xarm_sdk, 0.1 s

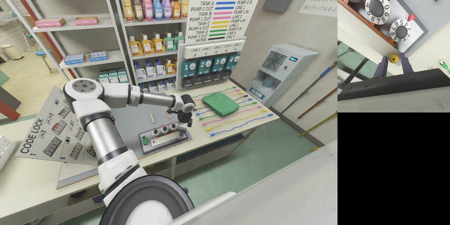R 563 -235 67, 0 0 -100, 81 -59 0, 34. Base. Camera 244 -29 630, 64 -24 -73, -36 -93 0
arm.set_servo_cartesian([563.3, -234.9, 67.2, 179.8, 0.1, 53.7])
arm.set_gripper_position(263)
base.move(0.0, 0.0, 0.0)

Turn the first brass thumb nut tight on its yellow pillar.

arm.set_servo_cartesian([563.4, -234.6, 67.3, 179.8, 0.1, 53.5])
arm.set_gripper_position(116)
base.move(0.1, 0.0, 0.0)
